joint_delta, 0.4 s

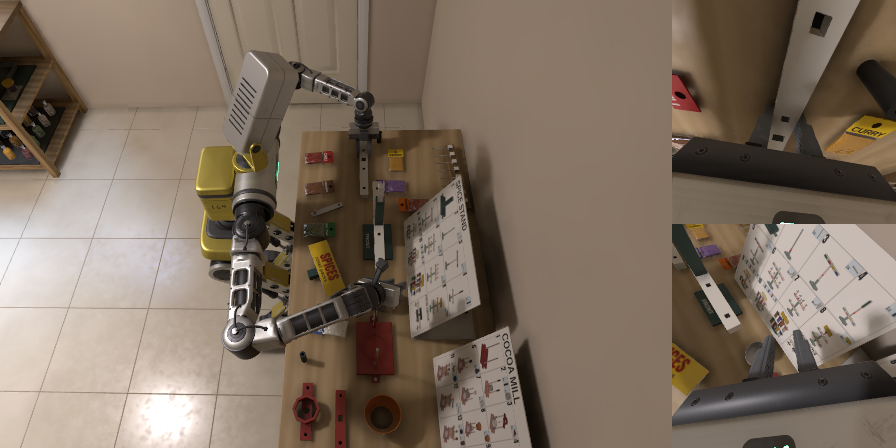R joints 91 93 -79 109 -62 58 -59, 445 -353 217, 55 52 -66, 83 -44 34, 26. L joints 51 72 -59 107 95 -77 -63, 391 297 18, -2 -34 -94, 100 -4 0, 29. Torso joints 281. Base. Camera 310 -916 1402, -2 54 -84, 100 -2 -4

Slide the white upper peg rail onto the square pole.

L562497542541537417564471 B500500500
